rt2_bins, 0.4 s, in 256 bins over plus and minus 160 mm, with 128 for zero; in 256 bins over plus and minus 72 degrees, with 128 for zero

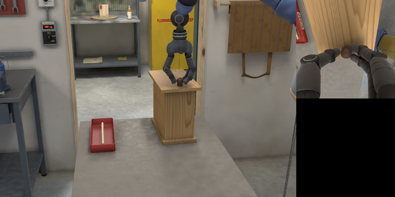R 660 -98 306, -2 2 -100, -99 -14 1, 25, tips 0 -25 176, 15 20 178, -15 24 178. Base. Camera 668 1509 797, 8 -94 -34, -100 -8 -1

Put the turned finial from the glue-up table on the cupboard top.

0 128 129 128 128 127 201 216 128 128 128 128 127 128 128 128 128 128 128 128
